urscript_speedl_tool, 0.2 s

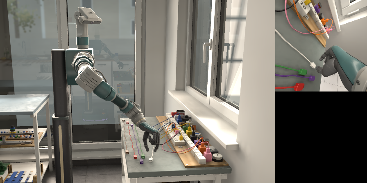R 74 577 1353, -4 88 -47, 99 -3 -14, 11, tips 15 28 124, 15 65 125, 6 44 75, -10 40 66, -21 39 59. Base. Camera 1434, 0 20 98, 100 -1 0

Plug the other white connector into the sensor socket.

speedl(in_tool([0.013, 0.000, 0.033, 0.00, 0.00, 0.00]), a=5)
rq_move(224)
set_thumb([0.000, 0.000, 0.000])
set_index([0.000, 0.000, 0.000])
set_middle([0.000, 0.000, 0.000])
set_ring([0.000, 0.000, 0.000])
set_little([0.000, 0.000, 0.000])
set_base([0.000, 0.000, 0.00])
